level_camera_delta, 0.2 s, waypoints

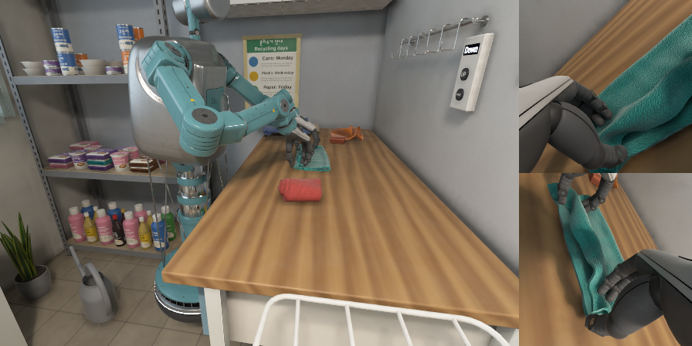R 129 298 885, -1 100 0, 87 1 49, 31, tips 15 24 125, 21 70 125, 4 70 126. L 189 301 1083, 0 100 0, -100 0 10, 41, tips 15 -19 124, 21 -75 126, 4 -75 125. Base. Camera 1163, -1 36 93, 100 2 0

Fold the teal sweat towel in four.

R500500500500500500497t500500500i501499500m500498500 L499501500500500500499t500500500i501501499m500500500 B500500500
